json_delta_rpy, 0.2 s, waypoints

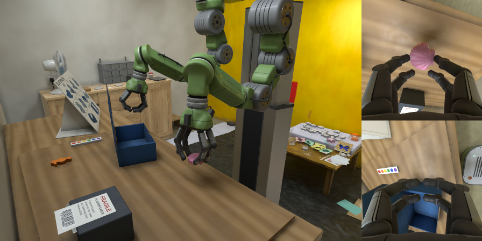R 508 -147 131, 30 -3 -95, -95 10 -30, 4, tips 18 -10 130, 18 10 131, -18 10 131, -18 -11 131. L 433 306 105, 12 7 -99, -43 90 2, 47, tips 18 31 147, 18 -31 147, -18 -22 145, -18 22 145. Base. Camera 719 849 442, -39 -86 -34, -91 42 -2

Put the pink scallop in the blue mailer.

{"right": {"position": {"x": -0.1, "y": 0.2, "z": 0.2}, "rotation": {"roll": 0.1, "pitch": 0.0, "yaw": 0.0}, "thumb": {"thumb_x": 0.0, "thumb_y": 0.0, "thumb_z": 0.4}, "index": {"index_x": 0.0, "index_y": 0.3, "index_z": 0.2}, "middle": {"middle_x": 0.0, "middle_y": 0.3, "middle_z": 0.2}, "ring": {"ring_x": 0.0, "ring_y": 0.2, "ring_z": 0.3}}, "left": {"position": {"x": 30.6, "y": -48.9, "z": 16.3}, "rotation": {"roll": -0.4, "pitch": -0.3, "yaw": -5.0}, "grip": 0.24, "thumb": {"thumb_x": 0.0, "thumb_y": -13.0, "thumb_z": -3.0}, "index": {"index_x": 1.0, "index_y": 19.0, "index_z": -5.0}, "middle": {"middle_x": 0.0, "middle_y": 10.0, "middle_z": -3.0}, "ring": {"ring_x": 0.0, "ring_y": -10.0, "ring_z": -3.0}}, "base": {"forward": 0.0, "left": 0.1, "turn_left": 0.0}}
